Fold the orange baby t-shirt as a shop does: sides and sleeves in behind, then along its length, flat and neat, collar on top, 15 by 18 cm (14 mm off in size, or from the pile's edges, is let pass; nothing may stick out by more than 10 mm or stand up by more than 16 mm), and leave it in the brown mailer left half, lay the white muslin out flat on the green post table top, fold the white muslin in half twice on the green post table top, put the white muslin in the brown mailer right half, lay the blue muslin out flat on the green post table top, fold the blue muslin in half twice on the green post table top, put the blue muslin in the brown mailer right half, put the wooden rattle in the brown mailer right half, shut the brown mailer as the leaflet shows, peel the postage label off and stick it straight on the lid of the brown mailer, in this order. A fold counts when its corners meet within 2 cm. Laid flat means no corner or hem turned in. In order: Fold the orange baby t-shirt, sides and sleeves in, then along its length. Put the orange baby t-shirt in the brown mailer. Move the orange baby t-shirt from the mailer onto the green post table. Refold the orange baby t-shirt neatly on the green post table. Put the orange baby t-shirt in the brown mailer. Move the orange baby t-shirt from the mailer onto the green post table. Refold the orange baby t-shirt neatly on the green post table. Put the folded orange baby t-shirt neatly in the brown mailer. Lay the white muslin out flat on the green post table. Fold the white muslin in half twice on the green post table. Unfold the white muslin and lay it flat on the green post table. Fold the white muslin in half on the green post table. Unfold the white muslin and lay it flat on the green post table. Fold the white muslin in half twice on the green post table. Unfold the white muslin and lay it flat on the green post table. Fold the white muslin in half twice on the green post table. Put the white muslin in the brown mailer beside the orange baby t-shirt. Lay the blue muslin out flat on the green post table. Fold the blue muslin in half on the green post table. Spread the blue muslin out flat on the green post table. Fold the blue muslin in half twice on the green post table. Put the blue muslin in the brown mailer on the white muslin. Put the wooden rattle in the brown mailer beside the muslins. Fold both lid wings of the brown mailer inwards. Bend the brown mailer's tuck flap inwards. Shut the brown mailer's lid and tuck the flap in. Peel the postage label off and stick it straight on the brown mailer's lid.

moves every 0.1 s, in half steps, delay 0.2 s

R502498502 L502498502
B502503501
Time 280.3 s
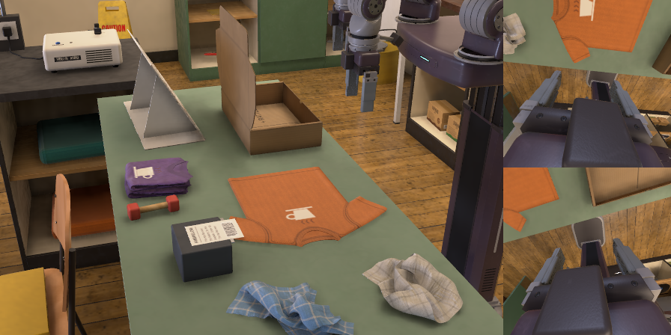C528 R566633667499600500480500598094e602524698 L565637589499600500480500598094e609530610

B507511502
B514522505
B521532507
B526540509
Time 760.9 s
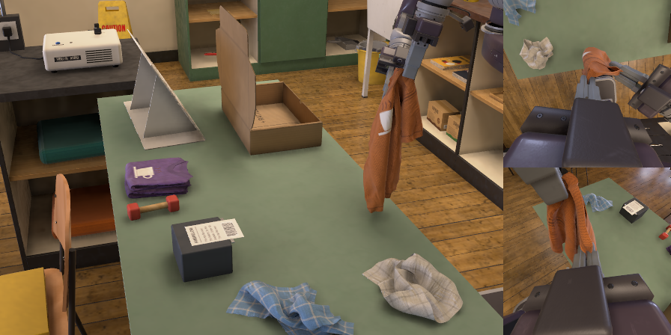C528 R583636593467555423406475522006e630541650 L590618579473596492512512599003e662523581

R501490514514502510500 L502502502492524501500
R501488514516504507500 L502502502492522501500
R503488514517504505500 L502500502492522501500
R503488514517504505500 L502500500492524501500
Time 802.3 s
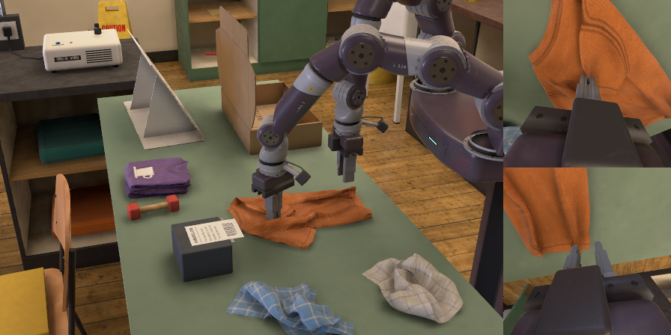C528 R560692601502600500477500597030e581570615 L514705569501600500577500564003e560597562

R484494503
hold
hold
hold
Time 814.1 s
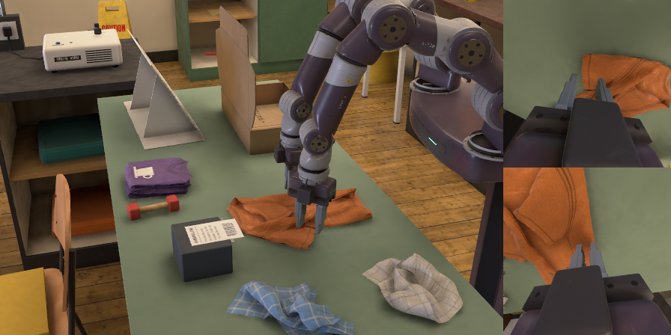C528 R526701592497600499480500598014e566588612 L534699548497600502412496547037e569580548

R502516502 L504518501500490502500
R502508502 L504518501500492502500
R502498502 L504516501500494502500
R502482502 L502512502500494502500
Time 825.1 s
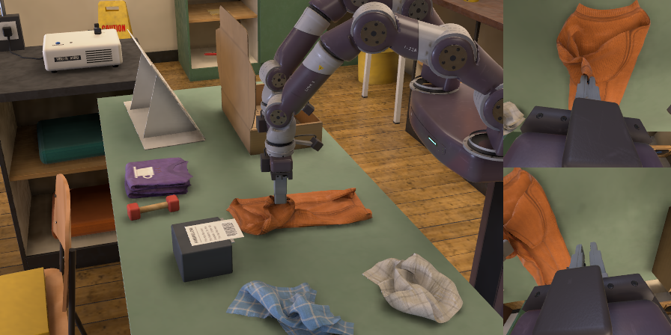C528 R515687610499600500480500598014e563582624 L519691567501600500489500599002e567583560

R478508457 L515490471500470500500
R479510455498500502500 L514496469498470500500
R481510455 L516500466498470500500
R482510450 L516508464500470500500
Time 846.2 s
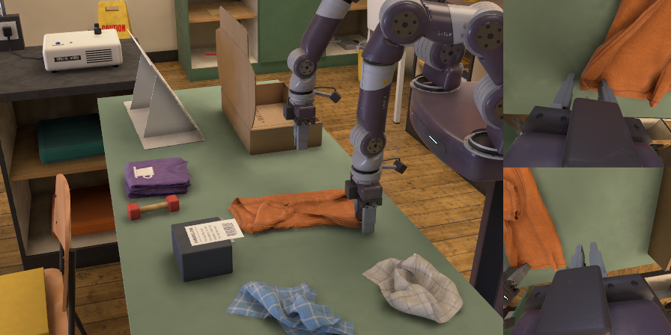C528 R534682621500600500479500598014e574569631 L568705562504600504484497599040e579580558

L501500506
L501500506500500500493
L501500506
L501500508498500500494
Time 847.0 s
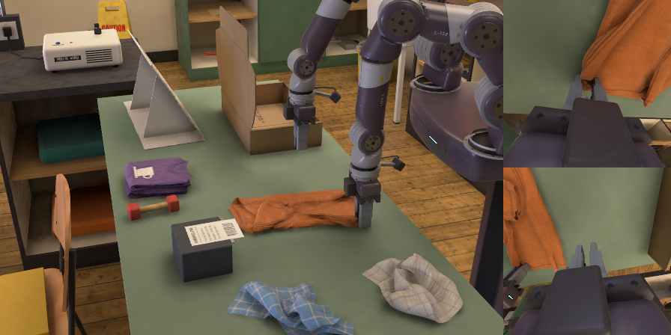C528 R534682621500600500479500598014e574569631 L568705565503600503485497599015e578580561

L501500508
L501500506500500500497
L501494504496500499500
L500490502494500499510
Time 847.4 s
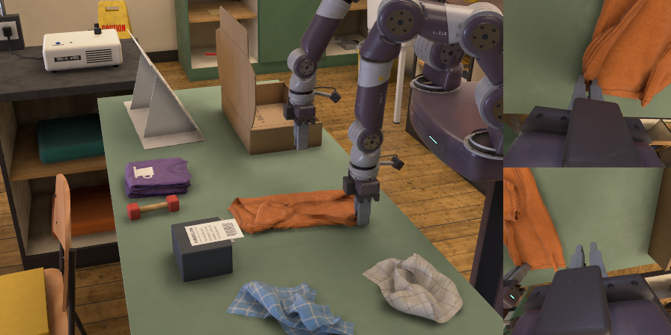C528 R534682621500600500479500598014e574569631 L567705566503600504485497599006e578580562

L500492508496500499500
L501494514498500498510
L500496520500500500500
L497498527500500502508
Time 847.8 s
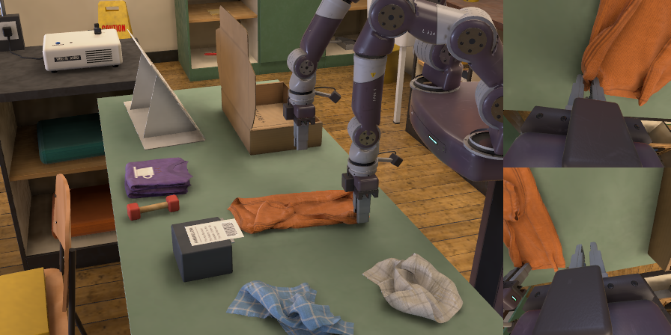C528 R534682621500600500479500598014e574569631 L567704567504600500485500599026e574578566

L497498529
L497500527
L495500525
L496500523
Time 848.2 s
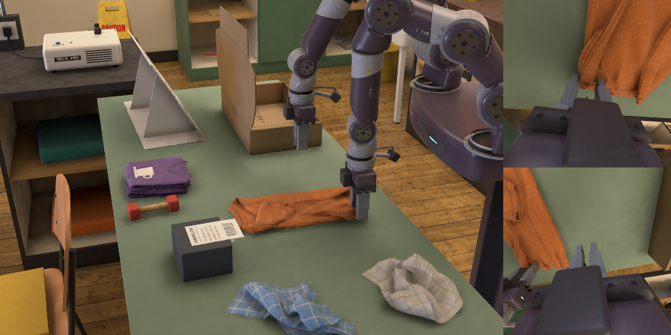C528 R534682621500600500479500598014e574569631 L567704573504600500484501599034e574578571

L498500521
L497500517500500500503
hold
L501496504
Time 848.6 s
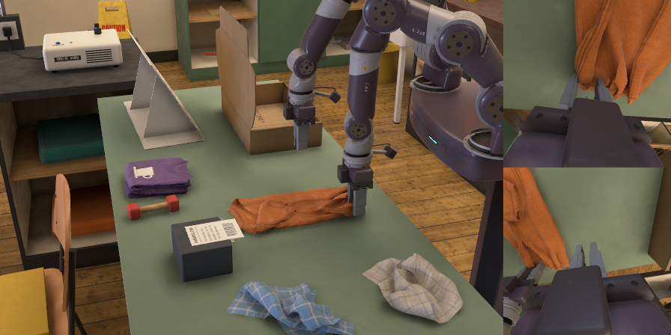C528 R534682621500600500479500598014e574569631 L566704578504600500484501599034e574579575

L500482500502500500497
L502466500
L502454498500500500500
L501452496
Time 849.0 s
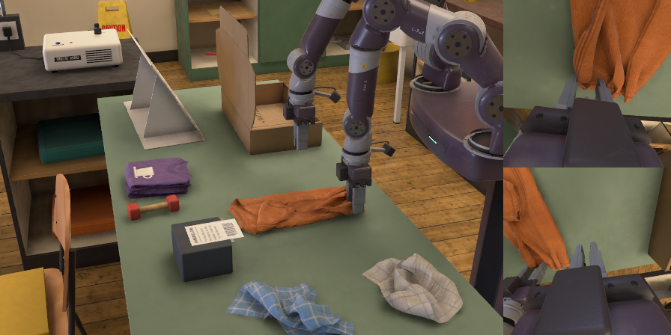C528 R534682621500600500479500598014e574569631 L565702579504600501484500599034e576575574

L502470498
hold
hold
L502498500500500500503
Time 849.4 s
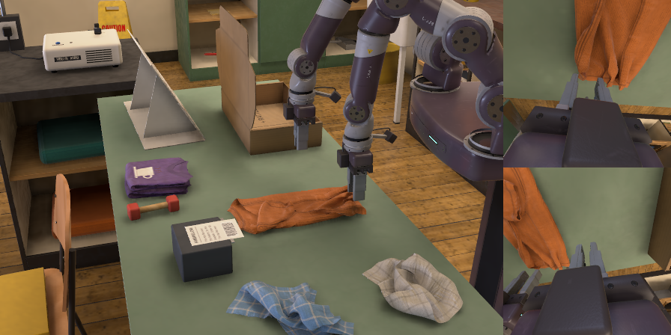C528 R534682621500600500479500598014e574569631 L566694578504600501484500599034e580570572

L501496496500500500497
L501488482
L498480466500498500494
L496476458
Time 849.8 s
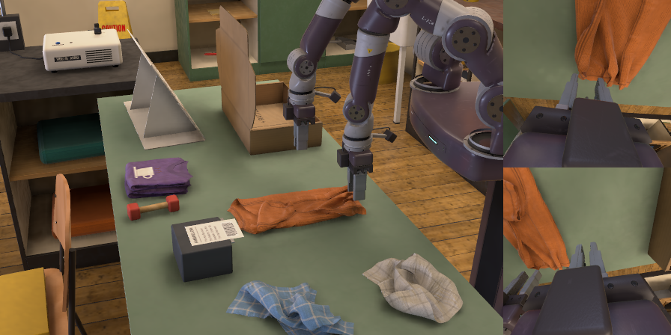C528 R534682621500600500479500598014e574569631 L565693578504600500484500599031e580569571

L496474458500498500495
L496474458500496500500
L498474458500496500494
L498476460
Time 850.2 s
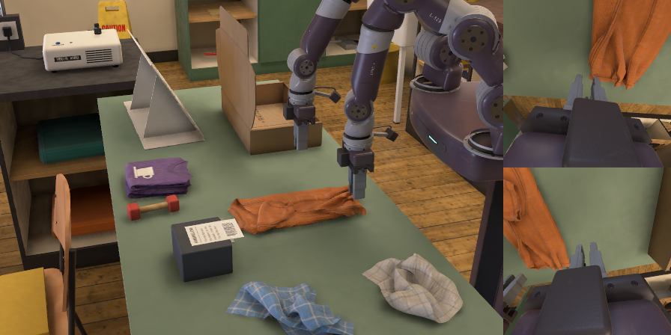C528 R534682621500600500479500598014e574569631 L564688569504600501483500598020e582564562

L497478462498498500500
L499486476
hold
hold
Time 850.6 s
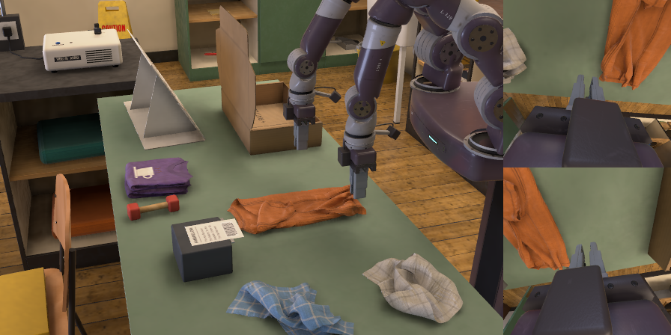C528 R534682621500600500479500598014e574569631 L563683560504600501481500598014e585561557

hold
hold
R511502496498500498500 L501502506500500500504
R521506492495500497497 L502506512500500500510
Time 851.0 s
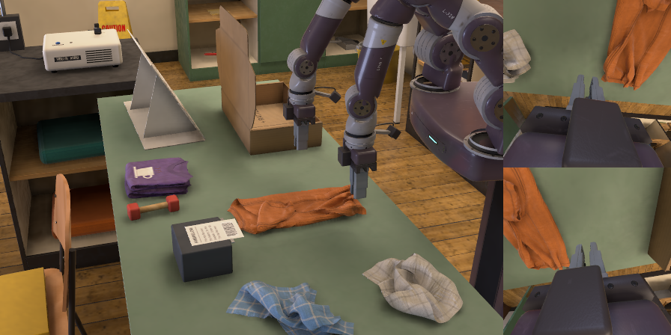C528 R534682621500600500479500598014e574569631 L563683560504600501481500598014e585561557

R528510489491500496500 L503510518500498500500
R534514485486500492500 L504512524500498500507
R539516482486500490500 L503514528500498498500
R543518480484500493497 L503514528502496498507
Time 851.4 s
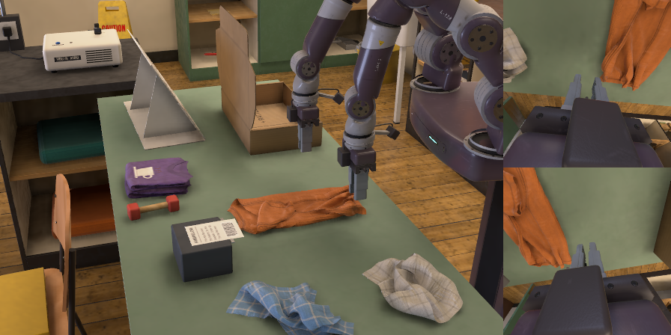C528 R539684619503600495479505598011e575569632 L563685563504600501480500598031e583563560

R541520478484500493500 L503516526
R538518475484500491500 L504516524500498500500
R537520469484498491500 L504514522500498500500
R534520465484498493494 L503512518
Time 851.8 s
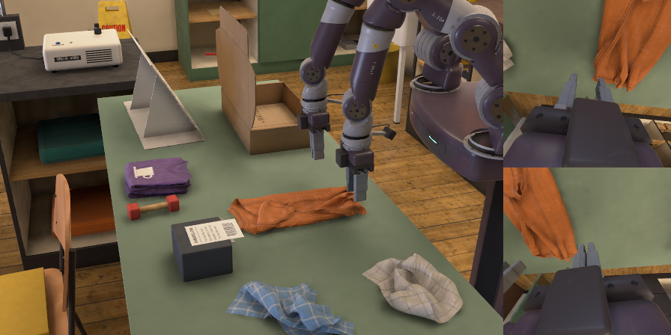C528 R547689614510598484480517596006e574572632 L564689569506600501478500598038e581566564

R533520461484500493500 L503514516502498500500
R529522460484500493500 L503514514
R524524465486500492500 L502516510500498500500
R518528474489500494500 L503522504
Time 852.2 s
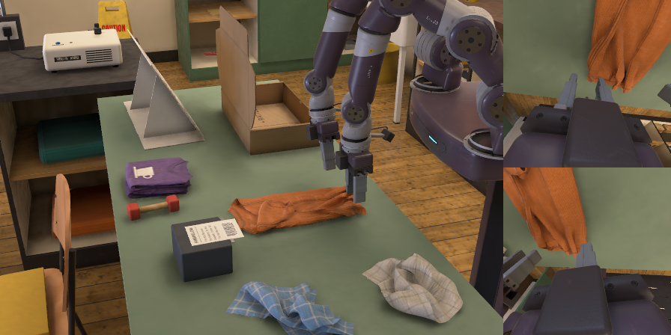C528 R555694606515595473481529594000e573577629 L564692573506600501476500597038e579569567

R513530483491500498500 L502528502
R508532490 L502534500
R505526495 L502530500500500502500
R504520497 L504522499
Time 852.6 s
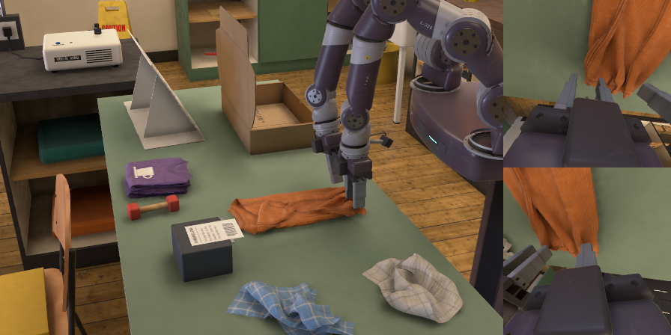C528 R558700601519592467482536591000e571583628 L564698574506600501476500597038e575575569

L502510500
R504502499 L502502500
hold
L502498500500500500486
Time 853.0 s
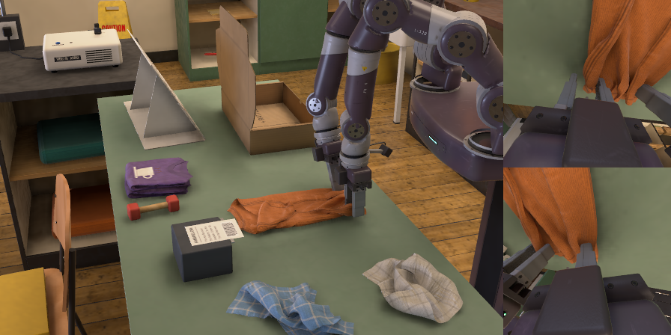C528 R558704601519592467482537591000e570586627 L564703574506600501476500597038e574577570

hold
hold
hold
L502500500500500500490
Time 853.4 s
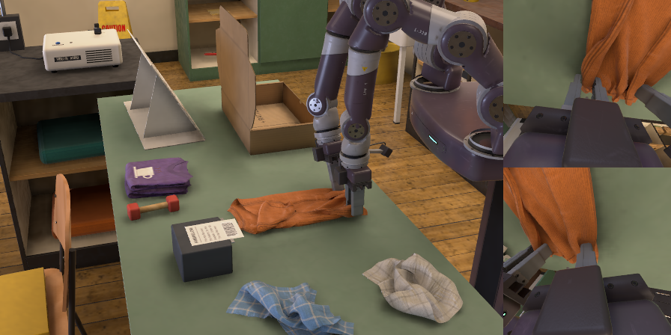C528 R558704601519592467482537591000e570586627 L564702574506600501476500597024e574577570

L502500500500500500490
L502498500500500500496
hold
hold
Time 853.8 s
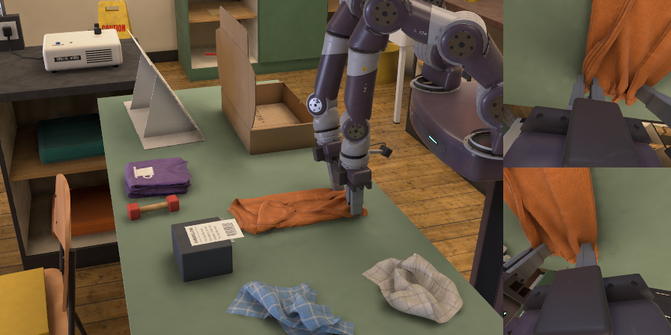C528 R558704601519592467482537591000e570586627 L564703574506600501476500597014e573577570

hold
L502498500500500500495
L502498500500500500495
hold
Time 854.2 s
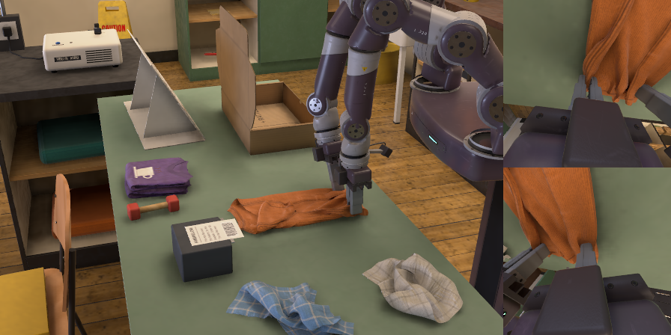C528 R558704601519592467482537591000e570586627 L564703574506600501476500597003e574577569

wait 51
R498502498
R497506496
hold
hold
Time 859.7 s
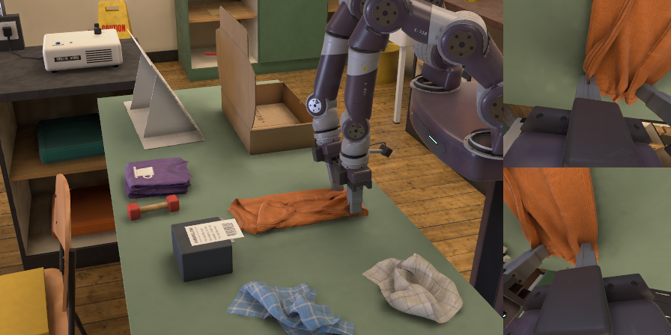C528 R558705600519592467482537591000e570587627 L564702574506600501476500597003e574577569

R500502500 L504500497
L504498491
L506496487
L507496484
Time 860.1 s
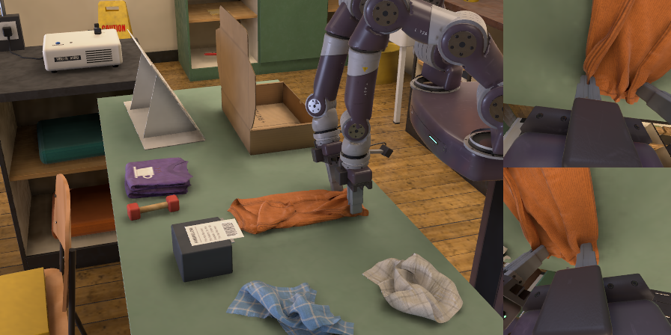C528 R558705601519592467482537591000e569587627 L565702573506600501476500597003e574577569

L509496482
L510498480
L510500478
L510500478
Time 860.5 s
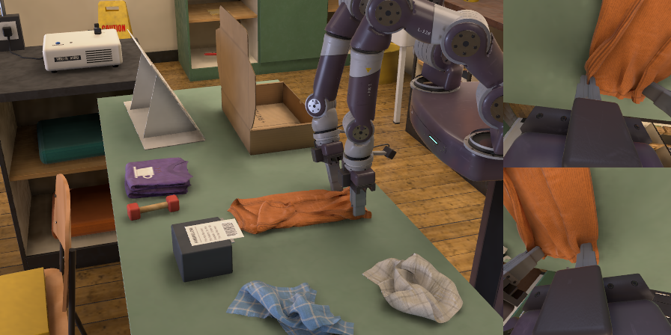C528 R558705601519592467482537591000e569587627 L566702569506600501476500597003e574577566

L512502479500502500500
L512504479
L511504482
L509504484
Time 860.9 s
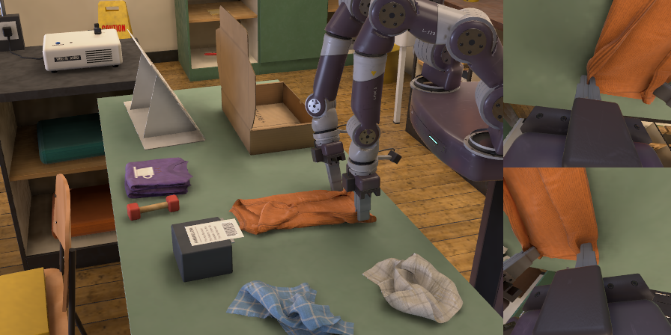C528 R558705600519592467482537591000e569587627 L568703564506600501477500597003e574577562

L508504486
L508504490
R502502500
L504500497500502500500
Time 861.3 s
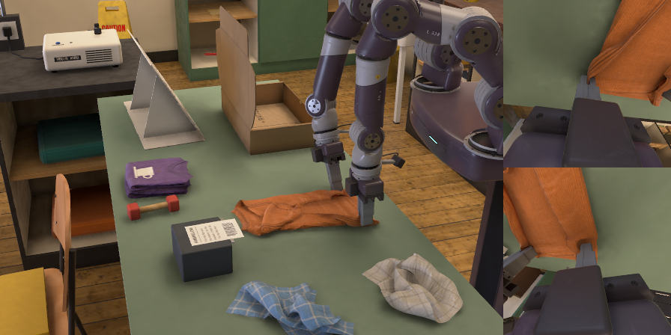C528 R558705600519592466482537591000e569587627 L569704561506600501477500597003e575578559

hold
hold
L502496502
L501494506
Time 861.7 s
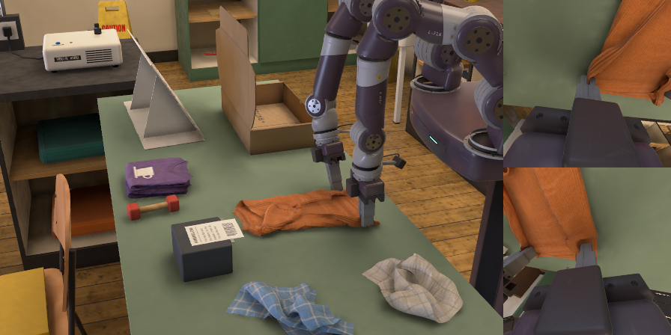C528 R558705600519592466482537591000e569587627 L569704561506600502478500597003e575578559

L500492508500500498500
L498490511
L495486515500500498500
L495484517
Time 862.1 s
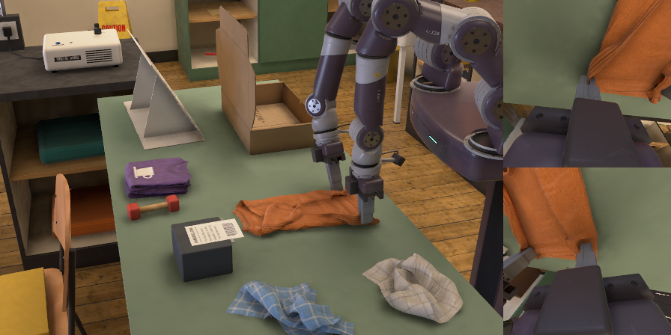C528 R557705600519592466482537591000e569587627 L569702563507600502478500597003e575576560

L497484517
L495486517
L495490517
L495494519
